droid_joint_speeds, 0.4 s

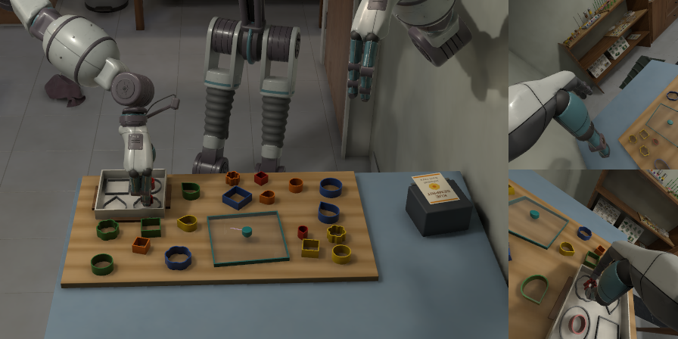R joints 84 40 -102 106 -147 53 -107, 660 -61 840, -3 2 -100, 96 27 -2, 9, tips 22 37 153, 24 78 155, 9 56 81. L joints 66 48 -12 101 51 -103 17, 714 441 1279, 0 0 -100, -100 0 0, 119, tips 21 13 152, 30 -130 154, 6 -130 154. Torso joints 540. Base. Camera 2160 613 2077, -79 -21 -58, -27 96 1

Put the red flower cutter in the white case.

[-0.02, -0.01, 0.00, -0.02, -0.02, -0.01, 0.01, 1.00, 0.000, 0.000, 0.000, 0.000, 0.000, 0.000, 0.000, 0.000, 0.000, 0.00, 0.00, 0.00, 0.00, 0.00, 0.00, 0.00, 0.00, 0.000, 0.000, 0.000, 0.000, 0.000, 0.000, 0.000, 0.000, 0.000, 0.000, 0.000, 0.000, 0.000]
